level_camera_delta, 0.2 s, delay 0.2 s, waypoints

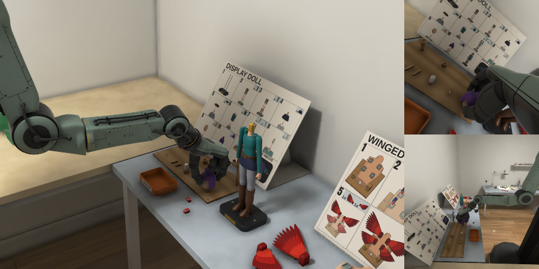R 32 791 1204, 2 100 2, 83 -3 56, 38, tips 19 29 148, 31 85 150, 8 86 150, -14 52 68. Camera 1590, 1 47 88, 100 -2 0

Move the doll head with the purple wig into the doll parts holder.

R500499500500500500516t500490500i500510500m500509499r500498505
